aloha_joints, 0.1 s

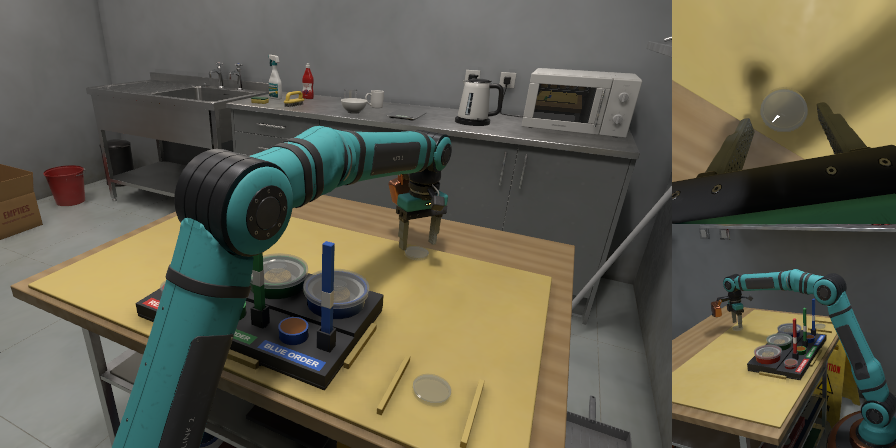R joints 17 22 77 0 81 -61, 839 -236 47, 0 0 -100, -70 72 0, 74. Camera -148 -383 527, 86 31 -41, 35 -94 2
[0.296, 0.376, 1.351, 0.003, 1.409, -1.070, 0.67]

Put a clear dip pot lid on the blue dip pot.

[0.296, 0.380, 1.380, 0.003, 1.377, -1.070, 0.67]
